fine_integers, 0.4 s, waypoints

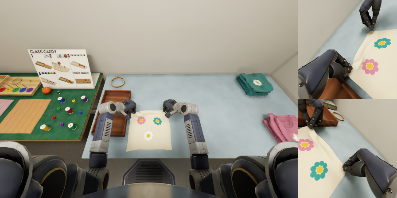R 477 -116 50, 2 12 -99, 90 43 7, 0, tips 15 46 124, 22 52 126, 6 47 124, -13 47 122, -28 49 110. L 468 107 50, 0 -12 -99, -82 56 -7, 0, tips 14 -46 125, 23 -49 125, 5 -51 126, -13 -46 122, -28 -49 109. Base. Head 0 55. Camera 105 0 731, 57 0 -82, 0 -100 0
47707,-11625,5019,-16403,-26151,-1762,0,1547,4643,12449,2230,5176,12614,611,4698,12444,-1300,4678,12188,-2765,4875,10961,46826,10723,4980,14341,-27263,1654,0,1388,-4568,12469,2259,-4876,12522,487,-5138,12609,-1253,-4647,12200,-2783,-4883,10910,0,0,0,7,9603

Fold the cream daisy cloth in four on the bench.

45808,-11704,7195,-16493,-26365,-2360,0,1547,4344,12448,2130,5076,12514,411,4998,12544,-1300,5078,12188,-2765,5275,10961,44945,10683,7165,14385,-27434,2370,0,1612,-6291,11837,1959,-3876,12122,487,-4438,12309,-1253,-4640,12200,-2768,-4958,10908,-29,56,4,-34,9589
